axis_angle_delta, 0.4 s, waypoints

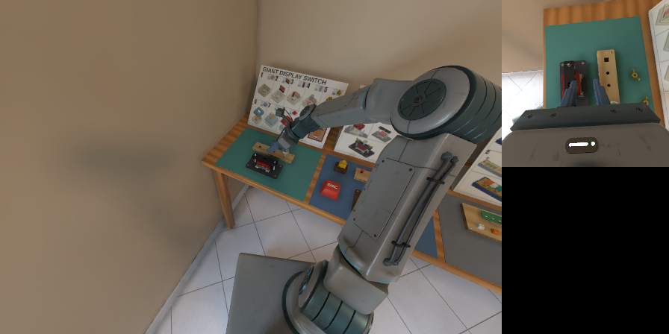R 575 144 96, 18 53 -83, 94 -34 -1, 30. Base. Camera 0 160 634, 64 8 -76, 13 -99 0

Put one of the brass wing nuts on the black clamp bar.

position: 10.8 -8.7 -3.2; rotation: -0.94 0.34 0.02 29.2
base: 0.0 0.0 0.0
